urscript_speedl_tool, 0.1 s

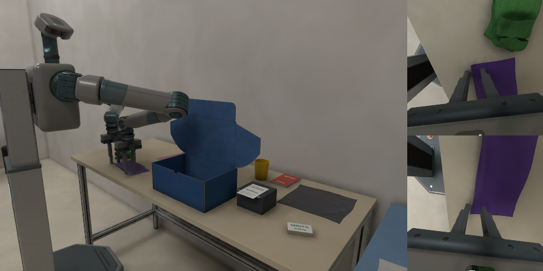R -388 505 1344, 0 100 0, 78 0 62, 30. L -520 505 1508, 0 100 -1, 78 0 62, 30. Base. Camera 528, 0 23 97, 100 0 0

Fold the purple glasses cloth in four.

speedl(in_tool([0.000, -0.010, 0.000, 0.00, 0.00, 0.00]), a=5) # right
rq_move(188) # right
speedl(in_tool([-0.005, -0.006, -0.002, -0.02, 0.08, -0.01]), a=5) # left
rq_move(188) # left
set_base([0.000, 0.000, 0.00])
